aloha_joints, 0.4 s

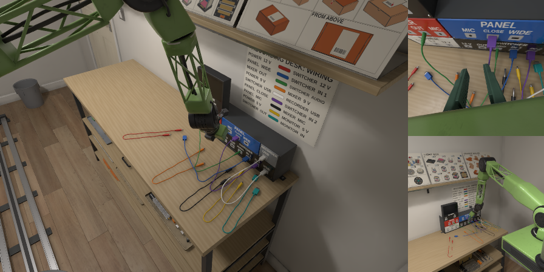R joints 5 67 98 -49 -23 19, 997 -12 949, 51 25 -82, 45 -89 1, 31. Torso joints 971. Base. Camera 483 -692 1676, 41 65 -65, 85 -53 1
[0.090, 1.168, 1.712, -0.854, -0.408, 0.335, 0.30, 0.971, 0.000, 0.000, 0.000]

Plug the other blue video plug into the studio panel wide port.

[0.009, 1.163, 1.773, -0.987, -0.480, 0.296, 0.30, 0.971, 0.000, 0.000, 0.000]
